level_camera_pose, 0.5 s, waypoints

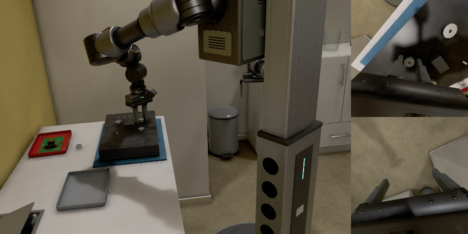R 385 620 1816, 0 100 0, -99 0 12, 110. L -187 570 1419, 0 100 0, -76 0 -65, 32. Base. Camera 645, -2 37 93, 100 6 0
R596655704500600500401500512110 L453642605500600500424500435032 B500500500

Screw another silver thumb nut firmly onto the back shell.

R596655704500600500401500511110 L453642605500600500402500520020 B500500501
